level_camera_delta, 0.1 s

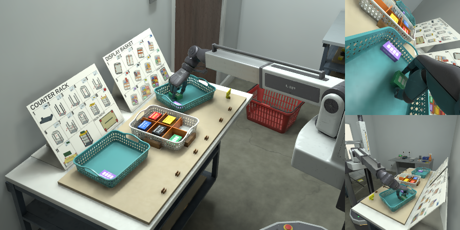R 35 1103 1806, -11 99 9, -74 -2 -67, 21, tips 14 20 122, 15 76 123, 6 36 87, -9 31 78, -19 32 70. Base. Camera 1139, 1 56 83, 100 -1 0

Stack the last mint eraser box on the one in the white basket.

R500500500500500500499t500500500i500495499m500500500r500500500l500500500 B500500500
